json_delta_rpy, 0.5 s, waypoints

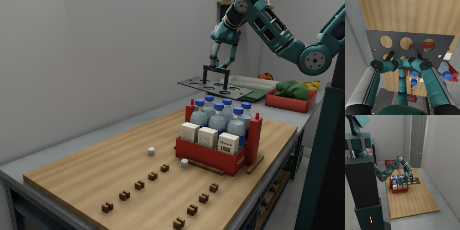R 130 -465 288, -2 -18 -98, 58 80 -16, 4, tips 0 -6 148, 6 3 149, -16 9 152. Base. Camera 1046 -82 434, -80 -50 -32, -54 84 3

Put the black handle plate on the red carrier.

{"arm": {"position": {"x": 118.7, "y": 77.4, "z": 12.1}, "rotation": {"roll": 0.4, "pitch": 0.1, "yaw": 2.3}, "grip": 0.20, "thumb": {"thumb_x": 0.0, "thumb_y": 20.3, "thumb_z": -15.4}, "index": {"index_x": -30.8, "index_y": -17.9, "index_z": -29.9}, "middle": {"middle_x": 40.0, "middle_y": -23.0, "middle_z": -34.0}}, "base": {"forward": 0.1, "left": 0.0, "turn_left": 0.0}}
